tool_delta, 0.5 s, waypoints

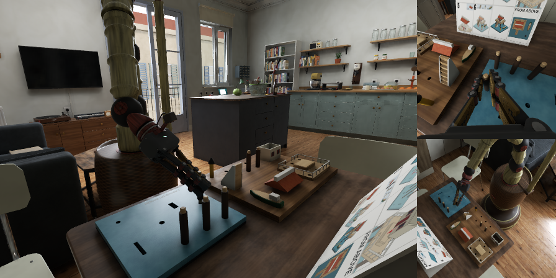R -25 240 486, 71 63 -31, -40 0 -92, 14. Camera 1062, -1 25 97, 100 3 0

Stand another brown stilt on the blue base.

R490499508500500500495
